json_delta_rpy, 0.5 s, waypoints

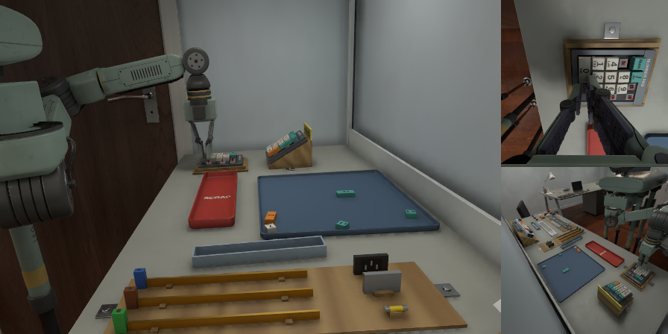R 489 392 50, 0 1 -100, 100 -7 0, 8. Base. Camera 561 -579 288, 5 96 -29, 100 -7 -6

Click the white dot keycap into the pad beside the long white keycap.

{"arm": {"position": {"x": -0.1, "y": 0.0, "z": -6.8}, "rotation": {"roll": -0.6, "pitch": 0.1, "yaw": 0.0}, "grip": 0.07}, "base": {"forward": 0.1, "left": 0.0, "turn_left": 0.0}}
